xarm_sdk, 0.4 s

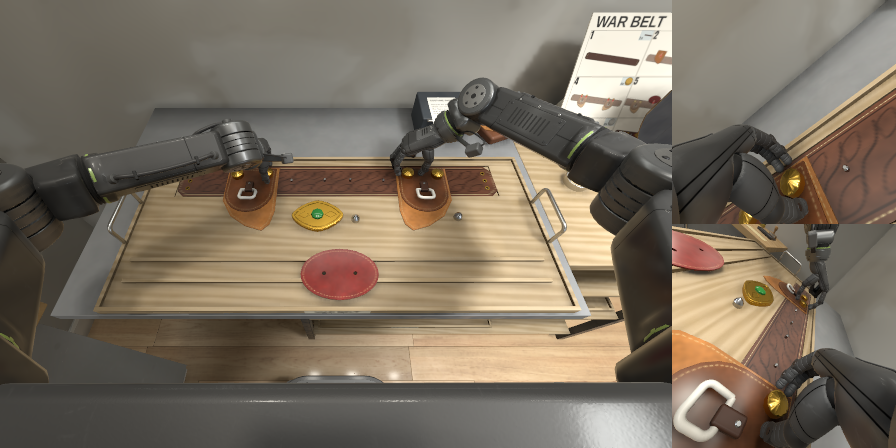R 590 -172 34, -4 0 -100, 15 99 -1, 37, tips 13 14 105, 20 64 106, 5 64 105, -9 34 56, -18 33 50. L 590 160 35, 4 -1 -100, -99 -12 -4, 37, tips 13 -14 105, 20 -64 105, 5 -64 105, -8 -34 56, -18 -33 50. Base. Head 0 58. Camera 124 0 551, 53 0 -85, 0 -100 0
right.set_servo_cartesian([590.5, -172.5, 34.5, -179.5, -2.0, 171.6])
right.set_gripper_position(391)
right.move_thumb(12.8, 14.3, 104.6)
right.move_index(19.7, 64.3, 105.8)
right.move_middle(5.0, 63.8, 105.4)
right.move_ring(-8.6, 33.7, 55.7)
right.move_little(-17.7, 32.9, 49.5)
left.set_servo_cartesian([589.8, 159.6, 35.1, -177.9, -0.8, -83.0])
left.set_gripper_position(395)
left.move_thumb(12.8, -14.1, 104.7)
left.move_index(19.7, -64.2, 105.2)
left.move_middle(5.3, -64.0, 105.3)
left.move_ring(-8.1, -33.8, 55.7)
left.move_little(-18.2, -33.1, 50.2)
base.move(0.0, 0.0, 0.0)
head.move(-0.1, 57.9)

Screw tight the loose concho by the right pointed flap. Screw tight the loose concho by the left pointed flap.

right.set_servo_cartesian([590.3, -171.2, 30.9, -179.9, -0.4, 188.2])
right.set_gripper_position(212)
right.move_thumb(12.9, 22.8, 104.7)
right.move_index(19.7, 52.8, 105.8)
right.move_middle(5.0, 55.1, 105.4)
right.move_ring(-8.7, 33.8, 54.8)
right.move_little(-17.4, 33.0, 49.6)
left.set_servo_cartesian([590.4, 159.7, 31.0, -180.4, 0.0, -66.0])
left.set_gripper_position(233)
left.move_thumb(12.9, -22.5, 104.7)
left.move_index(19.7, -56.6, 105.2)
left.move_middle(5.3, -55.3, 105.3)
left.move_ring(-8.1, -33.8, 55.9)
left.move_little(-18.1, -33.2, 50.3)
